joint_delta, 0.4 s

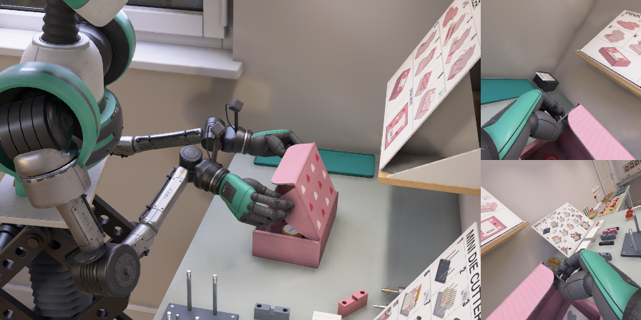R joints 21 6 -65 103 -62 -102 153, 457 -5 938, 94 11 -33, 14 -99 6, 0, tips 17 43 123, 22 59 126, 4 57 126, -13 51 121, -28 51 109. L joints -12 12 -6 123 -11 -30 96, 511 179 940, 73 -60 -33, -65 -76 -7, 0, tips 16 -42 123, 21 -58 128, 3 -55 127, -12 -51 122, -28 -49 109. Torso joints 287. Base. Camera 369 -1211 1704, 0 88 -48, 100 2 2

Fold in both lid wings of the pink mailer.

R475543463492467549556499t500515493i498486495m500493497r500497499l500500500 L463551506453541633510499t503483493i499519493m501508496r500503498 T499 B500500500
